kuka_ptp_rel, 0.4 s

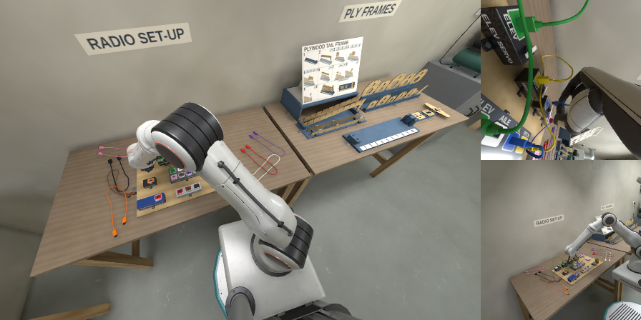R joints -46 38 97 130 -82 -86, 619 229 76, 12 -79 -61, 99 8 9, 0, tips 24 55 155, 26 78 156, 9 64 89, -14 61 79, -32 60 72. Torso joints 508. Base. Camera 12 140 714, 57 -15 -81, -25 -97 0

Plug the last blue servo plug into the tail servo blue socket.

PTP_REL {A1 -0.57, A2 1.82, A3 -1.00, A4 0.47, A5 -2.73, A6 2.29}
